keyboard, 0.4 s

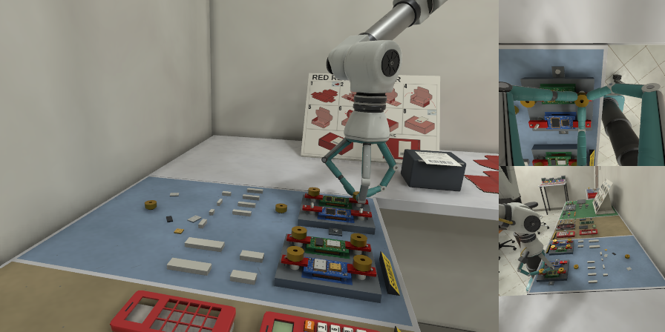R 232 288 640, 0 100 -1, 73 -1 -68, 19, tips 0 -15 164, 14 8 165, -14 8 165. Base. Camera 298, 0 30 95, 100 -2 0

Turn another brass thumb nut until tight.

> e38 x15 thumb 0 -1 1
